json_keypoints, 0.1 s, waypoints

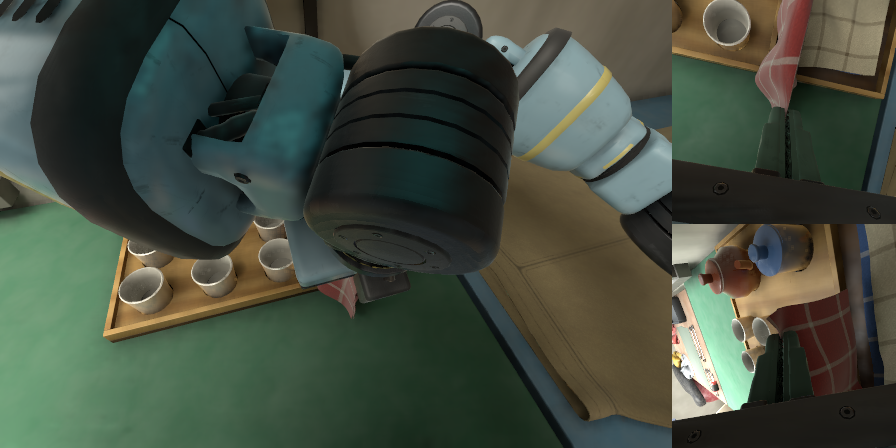R 596 -5 924, 7 72 -69, 13 -69 -71, 2. L 405 -38 926, 40 3 -92, 18 -98 5, 2. Base. Head -5 49. Camera 228 -6 1194, 65 -5 -76, -8 -100 0
{"right": {"points": [588.1, -91.9, 1007.2, 594.7, 2.3, 932.3, 597.5, -13.0, 916.6]}, "left": {"points": [356.8, -40.8, 1036.2, 406.9, -48.3, 926.9, 402.9, -26.9, 925.7]}, "base": [0.0, 0.0, 0.000], "head": [-0.081, 0.860]}

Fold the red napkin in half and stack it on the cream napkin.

{"right": {"points": [585.7, -91.6, 1009.2, 591.8, 3.1, 934.7, 595.0, -13.7, 917.5]}, "left": {"points": [353.5, -40.6, 1037.6, 403.3, -47.5, 928.2, 399.7, -27.9, 927.1]}, "base": [1.1, 0.2, 0.001], "head": [-0.079, 0.859]}
